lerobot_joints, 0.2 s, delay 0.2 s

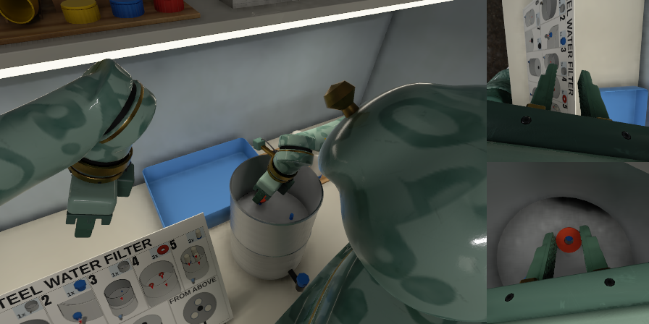R joints 81 56 -88 133 -149 95 38, 410 -193 184, 33 8 -94, 22 -98 -1, 30. L joints 135 35 -101 115 -123 130 91, 416 192 431, 26 33 -91, 88 -46 9, 28. Torso joints 365. Base. Camera 91 196 784, 51 -51 -69, -68 -73 3
{"right_j1.pos": 81.2, "right_j2.pos": 55.9, "right_j3.pos": -88.0, "right_j4.pos": 132.7, "right_j5.pos": -149.2, "right_j6.pos": 95.1, "right_j7.pos": 37.6, "right_grip.pos": 28, "left_j1.pos": 135.2, "left_j2.pos": 35.0, "left_j3.pos": -101.3, "left_j4.pos": 115.1, "left_j5.pos": -122.7, "left_j6.pos": 129.7, "left_j7.pos": 91.0, "left_grip.pos": 25, "t1.pos": 365.0, "forward.pos": 0.0, "left.pos": 0.0, "turn_left.pos": 0.0}

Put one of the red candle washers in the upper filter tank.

{"right_j1.pos": 80.7, "right_j2.pos": 55.7, "right_j3.pos": -88.2, "right_j4.pos": 132.1, "right_j5.pos": -149.6, "right_j6.pos": 94.6, "right_j7.pos": 37.6, "right_grip.pos": 25, "left_j1.pos": 135.2, "left_j2.pos": 35.0, "left_j3.pos": -101.3, "left_j4.pos": 115.1, "left_j5.pos": -122.7, "left_j6.pos": 129.7, "left_j7.pos": 91.0, "left_grip.pos": 25, "t1.pos": 365.0, "forward.pos": 0.0, "left.pos": 0.0, "turn_left.pos": 0.0}
